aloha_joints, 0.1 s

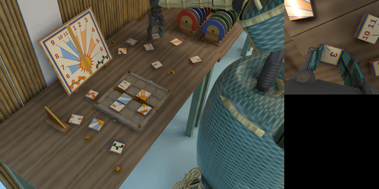R joints 93 49 74 74 -84 -77 -128, 880 -433 22, 0 0 -100, 46 89 0, 56. Torso joints 652. Base. Camera -109 682 1095, 47 -48 -74, -71 -71 0
[1.624, 0.856, 1.284, 1.294, -1.466, -1.344, -2.242, 0.50, 0.652, 0.000, 0.000, 0.000]

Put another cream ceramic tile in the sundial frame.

[1.648, 0.867, 1.293, 1.327, -1.474, -1.368, -2.210, 0.47, 0.653, 0.000, 0.000, 0.000]
